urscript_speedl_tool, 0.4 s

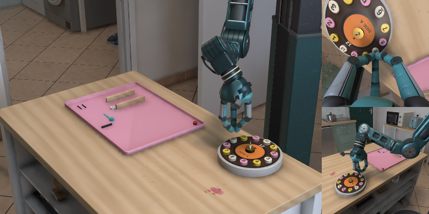R 205 778 1410, 0 100 0, -84 0 54, 1, tips 0 -9 153, 8 4 153, -8 4 153. Base. Camera 860, -1 45 89, 100 2 0

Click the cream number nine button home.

speedl(in_tool([-0.011, 0.005, 0.094, 0.00, 0.00, 0.12]), a=5)
rq_move(236)
set_thumb([0.000, 0.031, -0.021])
set_index([-0.043, -0.026, -0.033])
set_middle([0.040, -0.023, -0.030])
set_base([0.000, 0.000, 0.000])
